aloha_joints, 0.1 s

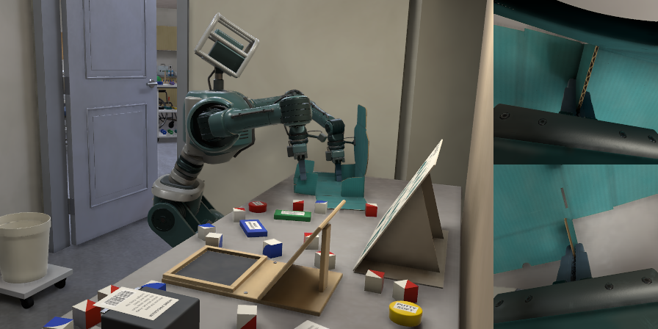R joints 105 32 -102 128 -91 81 -85, 350 -84 832, 16 -1 -99, 0 -100 1, 3. L joints 101 38 -112 99 89 -70 62, 498 167 776, 14 0 -99, 2 -100 1, 2. Torso joints 244. Base. Camera 316 -1852 1218, -9 98 -19, 99 10 3
[1.764, 0.663, -1.947, 1.735, 1.557, -1.221, 1.090, 0.02, 1.838, 0.563, -1.772, 2.228, -1.588, 1.412, -1.488, 0.03, 0.244, 0.000, 0.000, 0.000]

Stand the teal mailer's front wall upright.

[1.752, 0.656, -1.957, 1.731, 1.545, -1.214, 1.084, 0.00, 1.846, 0.561, -1.767, 2.125, -1.510, 1.408, -1.589, 0.04, 0.244, 0.000, 0.000, 0.000]
